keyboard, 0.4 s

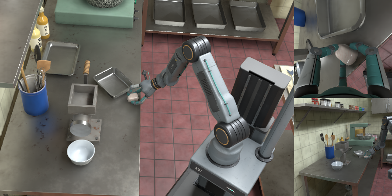R 53 1542 1432, -73 68 3, 68 73 -3, 38, tips 0 -22 147, 24 14 147, -28 16 147. Camera 1569, 6 73 68, 100 -9 0

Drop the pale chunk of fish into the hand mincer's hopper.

> x19 thumb 0 7 -4 index -9 -5 -4 middle 9 -5 -4
